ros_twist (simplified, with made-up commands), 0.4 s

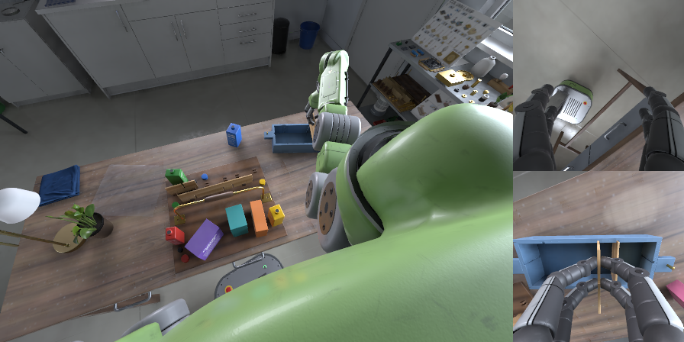R 507 -569 132, 1 0 -100, -47 -88 0, 0, tips 19 -6 146, 18 7 146, -18 7 146, -18 -6 145. L 63 597 125, 0 0 -100, 89 45 0, 126, tips 18 74 147, 18 -74 147, -18 -74 147, -18 74 147. Base. Head -30 60. Camera 90 -34 769, 43 -25 -87, -50 -87 0

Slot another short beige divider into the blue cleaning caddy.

right_twist: {linear: {x: -0.005, y: 0.004, z: -0.010}, angular: {x: -0.04, y: 0.02, z: 0.02}}
right_gripper: {position: 0.000}
right_thumb: {thumb_x: 0.000, thumb_y: 0.000, thumb_z: 0.000}
right_index: {index_x: 0.000, index_y: 0.000, index_z: 0.000}
right_middle: {middle_x: 0.000, middle_y: 0.000, middle_z: 0.000}
right_ring: {ring_x: 0.000, ring_y: 0.000, ring_z: 0.000}
left_twist: {linear: {x: 0.000, y: 0.000, z: 0.000}, angular: {x: 0.00, y: 0.00, z: 0.00}}
left_gripper: {position: 0.126}
left_thumb: {thumb_x: 0.000, thumb_y: 0.000, thumb_z: 0.000}
left_index: {index_x: 0.000, index_y: 0.000, index_z: 0.000}
left_middle: {middle_x: 0.000, middle_y: 0.000, middle_z: 0.000}
left_ring: {ring_x: 0.000, ring_y: 0.000, ring_z: 0.000}
cmd_vel: {linear: {x: 0.000, y: 0.000}, angular: {z: 0.000}}
head: {pan: 0.00, tilt: 0.00}
